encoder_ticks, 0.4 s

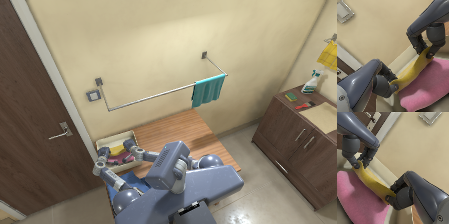R joints -9 46 -57 55 -19 -43 66, 652 115 865, 45 10 -89, 86 22 46, 4, tips 20 29 124, 21 50 126, 3 46 125, -12 46 122, -28 86 110. L joints -12 32 46 71 33 -56 -66, 658 247 865, 44 -14 -89, -84 29 -46, 3, tips 14 -30 124, 22 -48 125, 3 -49 126, -13 -47 121, -28 -88 110. Torso joints 598. Base. Camera -273 180 2159, 63 -29 -72, -41 -91 0
1943,2576,1401,2676,1833,1557,2796,4,20,29,124,21,50,126,3,46,125,-12,46,122,-28,86,110,1907,2415,2573,2858,2421,1407,1295,3,14,-30,124,22,-48,125,3,-49,126,-13,-47,121,-28,-88,110,598,0,0,2048

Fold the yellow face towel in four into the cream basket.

1947,2564,1408,2695,1918,1527,2741,0,19,64,108,18,27,113,5,37,120,-12,47,122,-28,86,110,1908,2404,2567,2872,2364,1363,1353,0,20,-67,107,18,-27,114,5,-37,119,-13,-47,122,-28,-89,110,598,0,0,2048
